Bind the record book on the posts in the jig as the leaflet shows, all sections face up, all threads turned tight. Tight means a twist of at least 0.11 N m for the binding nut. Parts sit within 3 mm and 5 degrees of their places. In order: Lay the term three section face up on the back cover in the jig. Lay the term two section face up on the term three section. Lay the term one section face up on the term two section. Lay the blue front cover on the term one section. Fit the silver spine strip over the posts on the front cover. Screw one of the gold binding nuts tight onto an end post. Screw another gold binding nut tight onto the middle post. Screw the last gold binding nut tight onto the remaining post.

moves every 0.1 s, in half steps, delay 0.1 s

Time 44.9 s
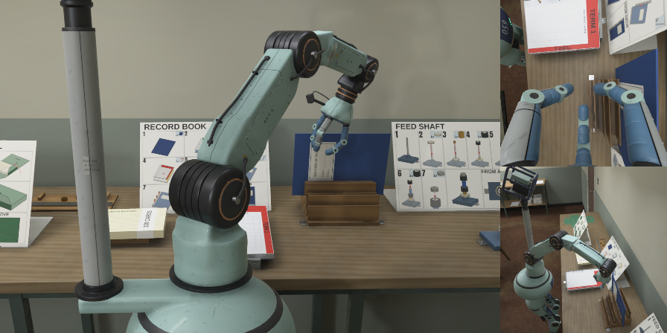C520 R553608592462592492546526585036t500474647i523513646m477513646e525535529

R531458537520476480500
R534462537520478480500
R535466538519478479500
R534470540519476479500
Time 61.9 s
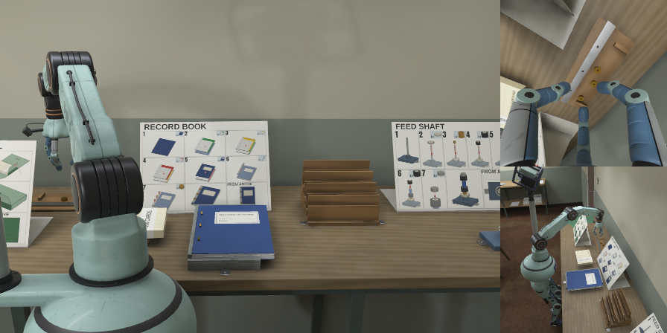C520 R353636619501600499497501600047t500469646i527516646m473515647e394551547

R500584500501500502500
R500570500
R500552500
R500536500
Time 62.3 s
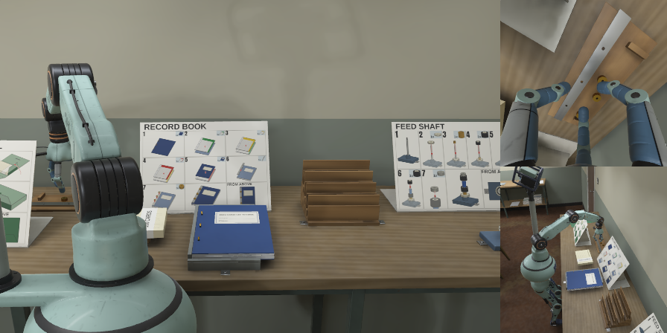C520 R353655619500600499497501600047t500469646i527516646m473515647e393558550

R500518500
hold
R500500500
hold
hold
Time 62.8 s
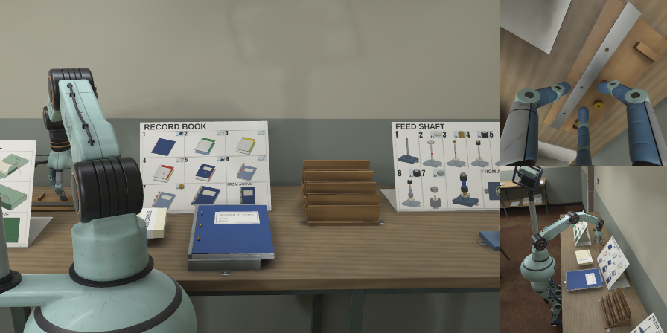C520 R353660619500600499497501600047t500469646i527516646m473515647e392561550

R498512504
R495524507500502500500
R495528507
R495524504
